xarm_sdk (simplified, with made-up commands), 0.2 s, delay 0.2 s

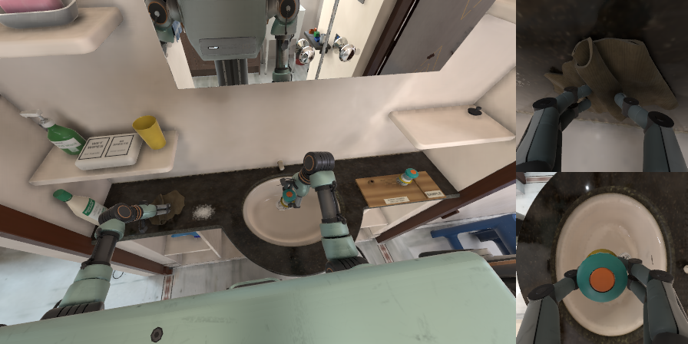R 441 -182 942, 1 26 -97, 100 0 1, 36, tips 0 -28 145, 12 25 146, -12 25 146. L 533 383 821, 49 -22 -85, 20 97 -13, 33, tips 0 27 146, 12 -22 146, -12 -23 147. Base. Camera 124 -10 1604, 57 -8 -82, -14 -99 0
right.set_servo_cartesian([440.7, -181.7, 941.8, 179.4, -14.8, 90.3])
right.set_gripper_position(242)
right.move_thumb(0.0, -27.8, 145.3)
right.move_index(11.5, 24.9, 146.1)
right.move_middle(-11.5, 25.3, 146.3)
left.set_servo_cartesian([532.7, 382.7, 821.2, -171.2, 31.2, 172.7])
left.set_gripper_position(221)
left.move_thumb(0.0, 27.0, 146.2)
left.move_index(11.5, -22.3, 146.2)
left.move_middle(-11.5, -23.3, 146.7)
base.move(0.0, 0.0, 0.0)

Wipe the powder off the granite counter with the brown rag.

right.set_servo_cartesian([440.9, -181.5, 942.0, 179.4, -14.8, 90.2])
right.set_gripper_position(142)
right.move_thumb(0.0, -2.8, 136.8)
right.move_index(11.5, 6.8, 140.1)
right.move_middle(-11.5, 5.3, 139.4)
left.set_servo_cartesian([500.8, 307.3, 814.0, -170.1, 30.5, 173.3])
left.set_gripper_position(202)
left.move_thumb(0.0, 24.6, 146.2)
left.move_index(11.5, -23.2, 146.0)
left.move_middle(-11.5, -22.8, 146.1)
base.move(0.0, -0.1, 0.0)
